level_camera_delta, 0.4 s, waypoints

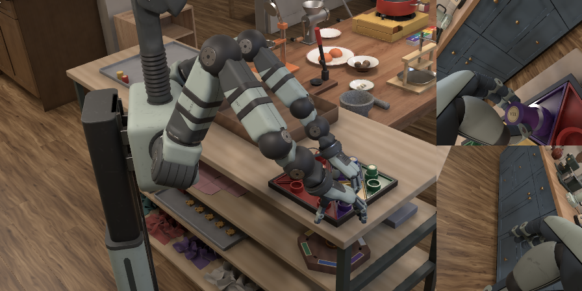R 207 836 986, 0 100 0, 99 0 11, 81, tips 13 -10 103, 18 89 104, 3 90 105, -11 90 102. L 276 969 1252, -1 100 -1, -82 -1 57, 23, tips 13 -20 105, 20 -56 105, 5 -56 105, -8 -36 47. Base. Camera 1039, -5 53 85, 100 9 0

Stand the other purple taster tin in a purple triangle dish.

R500500500500500500500t500500500r500500500 L502511499500500500485t502485496i499508498m501508497r500500500 B500500500
